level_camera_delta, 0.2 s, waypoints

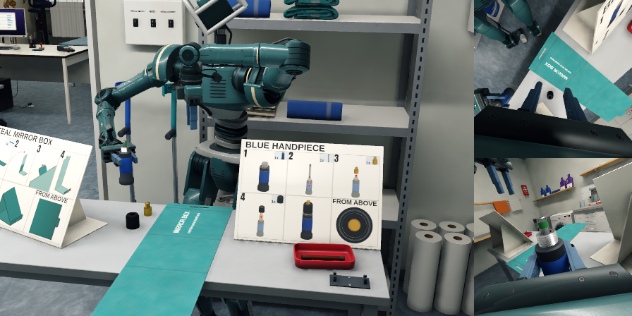R -356 598 1724, 48 0 -88, -88 0 -48, 42. L -131 434 1605, 0 100 0, 26 0 -97, 42. Base. Camera 745, 0 32 95, 100 -1 0

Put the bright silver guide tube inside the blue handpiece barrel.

R500499500500500500490 L501500500 B507488502
